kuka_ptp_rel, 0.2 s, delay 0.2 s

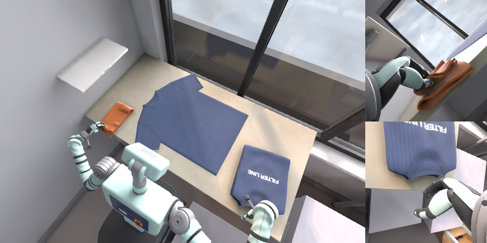R joints -57 80 94 115 158 -141 104, 272 -502 131, -50 34 -80, 55 -59 -59, 43, tips 13 12 104, 18 67 105, 3 67 105. L joints -9 22 74 120 132 -80 -27, 326 522 35, 72 -14 -68, -66 13 -74, 0, tips 14 -31 104, 18 -45 106, 3 -43 105. Torso joints 88. Base. Camera 140 -255 1151, 38 25 -89, 50 -87 -3

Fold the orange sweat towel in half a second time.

R: GRIP(42.0)
L: PTP_REL {A1 -0.20, A2 0.90, A3 -0.25, A4 -0.14, A5 0.04, A6 -0.05, A7 0.57}
L: GRIP(0.0)
